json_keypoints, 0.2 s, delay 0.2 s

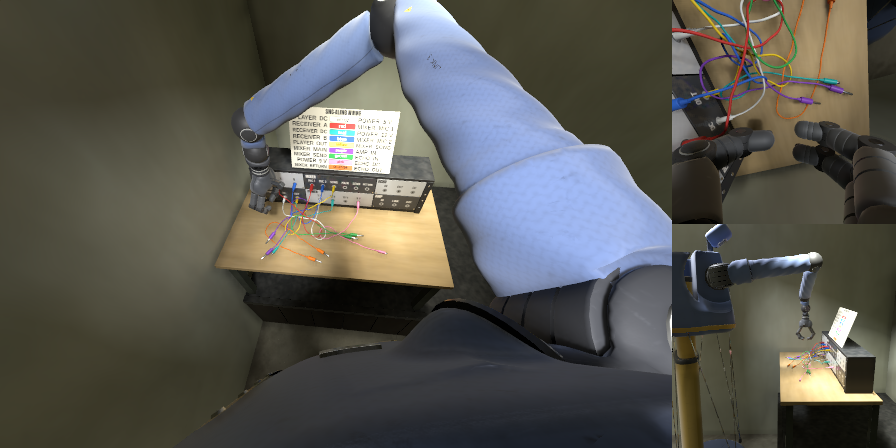R 797 44 168, 6 6 -100, -73 68 0, 22, tips 0 -23 158, 15 21 160, -15 22 160. Head -19 53. Camera 128 -10 854, 57 -20 -80, -32 -95 1
{"arm": {"points": [789.4, 36.5, 287.3, 812.3, 29.9, 167.9, 782.0, 58.3, 167.7], "thumb": [0.0, -22.7, 158.2], "index": [15.2, 21.2, 159.8], "middle": [-15.2, 21.6, 159.8]}, "head": [-0.330, 0.925]}

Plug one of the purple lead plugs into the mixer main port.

{"arm": {"points": [772.9, 53.6, 263.9, 793.7, 61.9, 144.2, 752.3, 60.4, 144.1], "thumb": [0.0, -22.8, 158.0], "index": [15.2, 21.7, 159.8], "middle": [-15.2, 21.1, 159.5]}, "head": [-0.328, 0.923]}
